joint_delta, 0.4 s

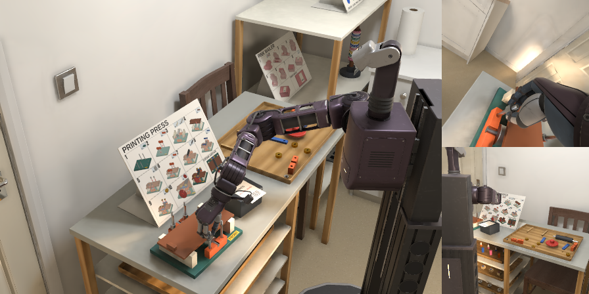R joints 73 11 -89 87 50 -56 38, 520 131 102, 3 -1 -100, 70 71 2, 9, tips 12 27 104, 20 50 105, 5 49 105, -8 36 47, -18 35 43. Torso joints 635. Base. Camera 435 1246 1153, 4 -83 -55, -100 -5 0

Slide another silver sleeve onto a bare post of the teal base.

R463485483460467526493491t501510497i499494498m500495497r500500500l500500500 B500500500
